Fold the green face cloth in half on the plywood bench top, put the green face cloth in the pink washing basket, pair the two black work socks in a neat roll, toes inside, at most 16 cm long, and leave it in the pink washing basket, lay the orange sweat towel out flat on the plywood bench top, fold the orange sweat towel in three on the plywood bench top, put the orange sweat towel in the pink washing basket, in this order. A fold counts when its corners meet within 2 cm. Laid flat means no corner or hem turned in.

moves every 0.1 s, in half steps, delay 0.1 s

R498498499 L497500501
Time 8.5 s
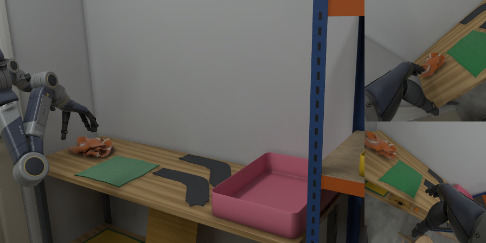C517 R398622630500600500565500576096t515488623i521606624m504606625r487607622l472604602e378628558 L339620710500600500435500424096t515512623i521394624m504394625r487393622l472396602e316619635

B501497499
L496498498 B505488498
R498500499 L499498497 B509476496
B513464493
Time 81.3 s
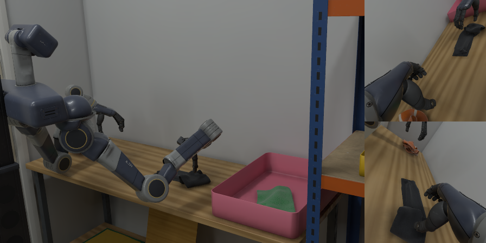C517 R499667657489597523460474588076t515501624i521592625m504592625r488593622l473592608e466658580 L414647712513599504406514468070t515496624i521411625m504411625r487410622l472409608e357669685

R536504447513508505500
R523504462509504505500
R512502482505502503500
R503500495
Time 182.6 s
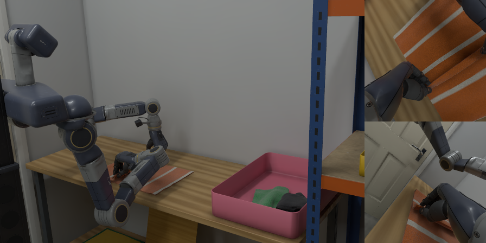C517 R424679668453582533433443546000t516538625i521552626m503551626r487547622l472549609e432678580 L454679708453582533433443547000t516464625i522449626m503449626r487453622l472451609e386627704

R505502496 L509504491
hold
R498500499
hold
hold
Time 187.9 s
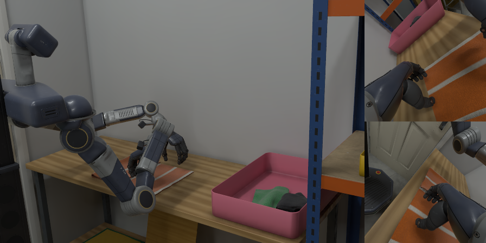C517 R451675649498600502418498557058t515510624i521584626m504583625r488584621l473586609e455667577 L482675689500600500418500557059t515490624i521417625m504417625r488416621l473414609e386635700

R558492452503500506500e533472448 L551490457
R544494462503500504500e529474456 L540492465
R528494474501500503500e522478469 L527494476
R514496487e513486484 L510496490
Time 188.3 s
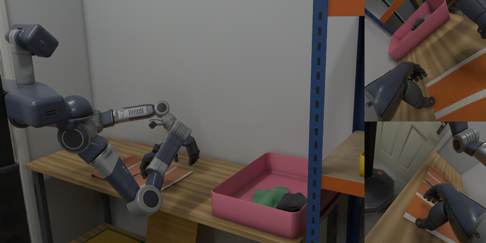C517 R463674639494600505418492557058t515510624i521584626m504583625r488584621l473586609e461662566 L493673680499600500418499557059t515490624i521417625m504417625r488416621l473414609e397629692

R504498497500500500500e505494496
hold
R496498500
hold
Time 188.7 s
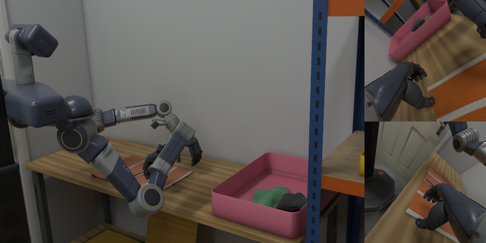C517 R465673637493600505418491557058t515510624i521584626m504583625r488584621l473586609e463660564 L495673678500600500418500557059t515490624i521417625m504417625r488416621l473414609e398628690

hold
hold
L495498502
hold
hold
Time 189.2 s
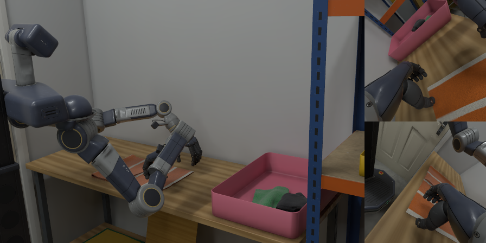C517 R465673637493600505418491557058t515510624i521584626m504583625r488584621l473586609e463661564 L494673678500600500418500557059t515490624i521417625m504417625r488416621l473414609e398628690

hold
R497512501t500505500i500495500m500495500r500495500l500496500e502496492 L498512499500502500500t500494500i500505500m500505500r500505500l500504500
R496524503500502500500e501496482 L500524500
R497532501m500495500r500495500l500496500e495502484 L498532499498502499500i500505500r500505500l500504500
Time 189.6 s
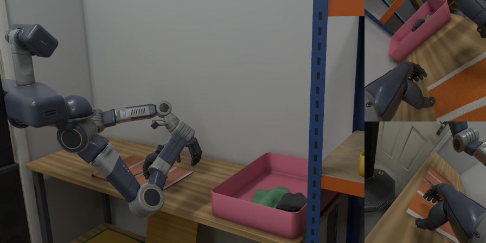C517 R465674637493600505418491557057t515511624i521583626m504582625r488583621l473585609e463660563 L494674679500600500418500557057t515489624i521418625m504417625r488417621l473415609e398628690

R497534501t500504500i500495500m500495500r500495500l500496500 L498534499498502499500t500496500i500505500m500505500r500505500l500504500
R497530501500502500500t500504500i500495500m500495500r500495500l500496500 L497532501500502500500t500496500i500505500r500505500
R498524499t500504500i500495500m500495500r500495500l500496500 L497524501t500496500i500505500m500505500r500505500l500504500
R496516498t500504500i500494500m500495500r500495500l500496500 L496516500t500496500i500505500m500504500r500505500l500504500
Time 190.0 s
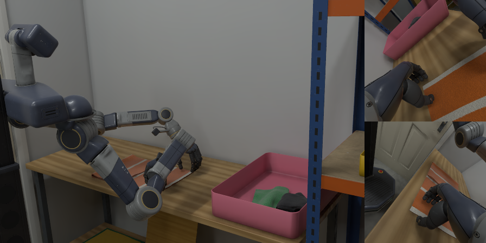C517 R465681638493600505419491558044t515517624i521576626m504575625r488576621l473579609e461662561 L495681679500600500419500558044t515483624i521424625m504424625r488424622l473421609e399630688

R497510501t500504500i500494500m500495500r500495500l500496500 L496510498t500496500i500505500m500504500r500505500
R497504501501500498500t500504500i500494500m500495500r500495500l500496500 Lt500496500i500505500m500504500r500505500l500504500
R497504501t500505500i500494500m500495500r500495500l500496500 Lt500495500i500505500m500504500r500505500l500504500
Ri500494500m500495500r500495500l500496500 Lt500495500i500505500m500504500r500505500l500504500
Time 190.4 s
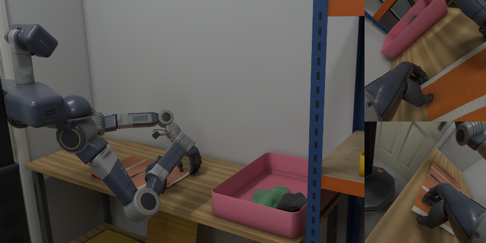C517 R465684637493600505419492558035t515519625i521569626m504570626r488570621l473575609e459663560 L495684679500600500419500559036t515480625i521431625m504429625r488430622l473425609e399631687

Rt500506500i500494500m500495500r500495500l500496500 Lt500494500i500505500m500504500r500505500l500504500
Rt500507500i500494500m500494500r500495500l500495500 Lt500494499i500505500m500504500r500505500l500505500
Ri500493500m500494500r500495500l500495500 Lt500493499i500505500m500504500r500505500l500505500
Rt500508499i500493499m500494499r500495500l500495500 Li500505500m500504500r500505500l500505500
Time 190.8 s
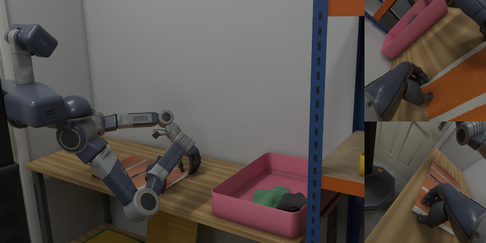C517 R465683637494600505419492558027t515521625i521563626m504563626r488564621l472570609e459663560 L495684679500600500419500559027t514477625i521436625m504434625r488436622l473430609e399631687

Rt500509499i500493499m500494499r500495500l500495500 L497502501t500495500i500505500m500504500r500505500l500505500
Ri500493500m500495500r500495500l500494500 Li500505500m500504500r500505500l500506500
Rt500506500m500496500r500495500l500494500 Lt500495500i500505500m500504500r500505500l500506500
Rt500505500i500494499m500495500r500495500l500494500 Lt500494500i500505500m500504500r500505500l500506500
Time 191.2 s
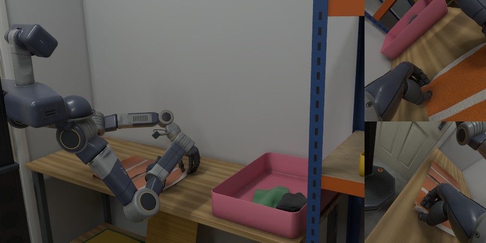C517 R465684638494600505419492558012t515529624i521556626m504557625r488558622l472563609e459663560 L495684679500600500419500559017t515472624i521442626m504439625r488442622l472437610e399631687

Rt500505500i500492498m500495500r500495500l500494500 Lt500494500i500506500m500505500r500505500l500506500
Rt500506500m500495500r500495500l500494500 Lt500494500i500506500m500505500r500505500l500506500
Rt500506500m500495500r500495500l500494500 Lt500493500i500506499m500505500r500505500l500506500
Rt500508499i500498499m500495499r500495500l500494500 Lt500493499i500505498m500505500r500505500l500506500
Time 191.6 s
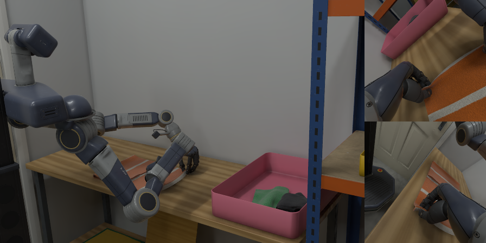C517 R465684638493600506419491558004t515532625i521551626m504552626r488552622l472556610e459663560 L495684679500600500419500559007t515468625i521448626m504444625r488448622l472444610e399631687

Rt501517495i499490497m500495498 Lt501497499m500505500l500505500
Rt503531487i498482492m500491495 Lm500506500
Rt505541479i497477488m501488493 Lm500506499
Lt502482495i499506498m500504498
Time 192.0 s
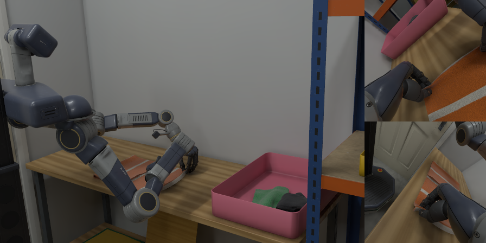C517 R465684638493600506419491558001t515534625i521551626m504550626r487547622l472550610e459663560 L495684679500600500419500559004t515468625i521450625m504448626r487453622l472451610e399631687

Ri497476488l501499500 Lt504468488i498513494m501506495
Rm503489494 Lt506458479i498520490m501509493
Lt506459480
Rt505540479 Lm501511494
